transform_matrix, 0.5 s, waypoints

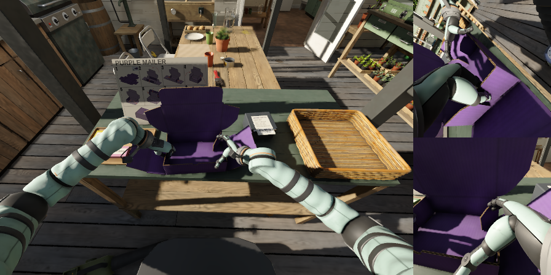R 471 -38 62, 6 74 -67, 99 -11 -4, 81, tips 16 -32 89, 22 110 90, 7 110 91. L 462 156 43, 10 1 -99, -9 100 0, 0, tips 12 -33 105, 18 -42 105, 2 -44 104. Base. Head 0 45. Camera 128 0 579, 63 0 -78, 0 -100 0
right matrix: 0.106 0.993 0.057 0.471 0.661 -0.113 0.742 -0.038 0.743 -0.040 -0.668 0.062; gripper: 0.081; thumb: 0.016 -0.032 0.089; index: 0.022 0.110 0.090; middle: 0.007 0.110 0.091
left matrix: -0.991 -0.088 0.104 0.462 -0.088 0.996 0.009 0.156 -0.104 0.000 -0.995 0.043; gripper: 0.000; thumb: 0.012 -0.033 0.105; index: 0.018 -0.042 0.105; middle: 0.002 -0.044 0.104
base: 0.000 0.000 0.000
head: -0.001 0.780

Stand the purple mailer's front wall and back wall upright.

right matrix: 0.115 0.992 0.051 0.472 0.658 -0.114 0.744 -0.036 0.744 -0.052 -0.666 0.056; thumb: 0.009 -0.031 0.090; index: 0.008 0.104 0.093; middle: 0.002 0.105 0.097
left matrix: -0.990 -0.088 0.107 0.463 -0.088 0.996 0.010 0.157 -0.108 0.001 -0.994 0.042; thumb: 0.015 -0.064 0.088; index: 0.016 -0.022 0.095; middle: 0.004 -0.037 0.100
head: 0.001 0.779
